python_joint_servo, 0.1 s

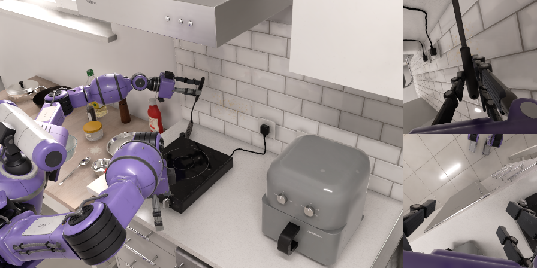R joints 136 67 -91 119 -64 82 -102, 450 -55 249, 0 0 -100, 0 100 0, 128. L joints -2 85 29 84 103 -22 -19, 634 654 257, 95 3 -30, -3 100 1, 23. Torso joints 466. Camera 533 -961 1133, 5 82 -57, 99 -11 -7
right.servo_j([2.376, 1.161, -1.583, 2.077, -1.119, 1.431, -1.785])
right.gripper.move(0.128)
left.servo_j([-0.032, 1.484, 0.503, 1.465, 1.801, -0.386, -0.336])
left.gripper.move(0.023)
torso.move(0.466)

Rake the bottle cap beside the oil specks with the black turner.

right.servo_j([2.367, 1.157, -1.588, 2.077, -1.126, 1.425, -1.786])
left.servo_j([-0.173, 1.575, 0.515, 1.520, 1.403, -0.303, 0.199])
left.gripper.move(0.000)
torso.move(0.469)
